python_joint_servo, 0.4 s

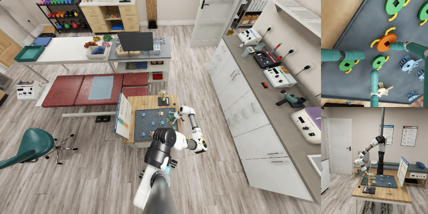R joints -46 9 66 93 -112 81 78, 41 -552 819, 34 16 -93, 76 53 37, 46, tips 0 -25 168, 33 21 198, -21 12 167. Torso joints 524. Base. Head -69 61. Camera -9 -70 2031, 17 -44 -88, -94 -35 0
arm.servo_j([-0.809, 0.163, 1.150, 1.623, -1.960, 1.415, 1.363])
arm.gripper.move(0.046)
arm.move_thumb(0.000, -0.025, 0.168)
arm.move_index(0.033, 0.021, 0.198)
arm.move_middle(-0.021, 0.012, 0.167)
torso.move(0.524)
base.move(0.000, 0.000, 0.000)
head.move(-1.208, 1.072)

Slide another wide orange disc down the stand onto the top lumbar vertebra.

arm.servo_j([-0.793, 0.154, 1.123, 1.666, -1.987, 1.408, 1.410])
arm.gripper.move(0.047)
arm.move_index(0.034, 0.021, 0.199)
arm.move_middle(-0.021, 0.012, 0.168)
